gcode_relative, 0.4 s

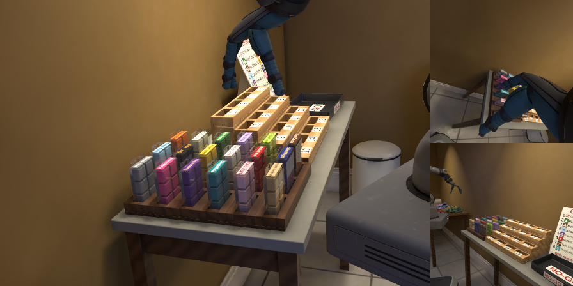R 244 250 1130, 0 0 -100, 100 0 0, 81, tips 13 -10 103, 18 89 104, 3 90 105. Base. Camera -200 680 1259, 74 -59 -32, -64 -76 -10

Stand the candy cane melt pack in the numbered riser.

G91 G1 X-0.2 Y-0.5 Z0.1
M100 (base) 53.5 -98.8 9.9
